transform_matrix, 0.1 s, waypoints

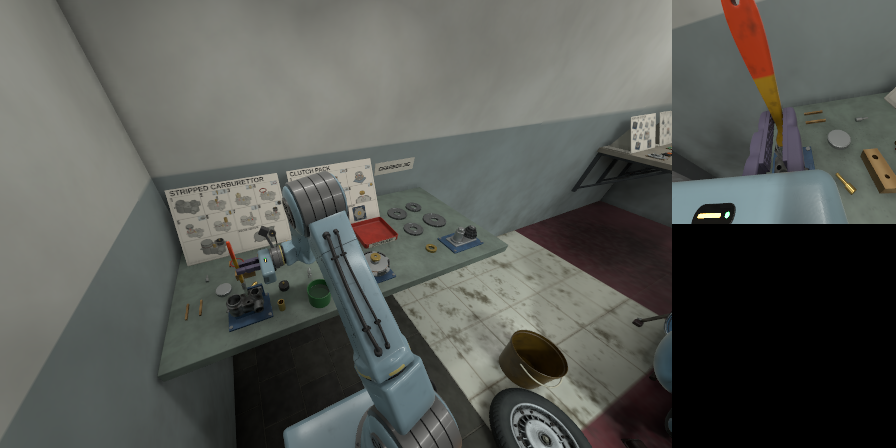R 531 235 987, -2 100 0, 100 2 0, 11. Camera 20 151 1467, 74 -31 -60, -38 -92 0
matrix: -0.004 1.000 -0.020 0.531 -0.004 0.020 1.000 0.235 1.000 0.004 0.004 0.987; gripper: 0.011

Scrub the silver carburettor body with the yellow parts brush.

matrix: -0.009 1.000 -0.026 0.490 -0.004 0.026 1.000 0.234 1.000 0.009 0.004 0.986; gripper: 0.000
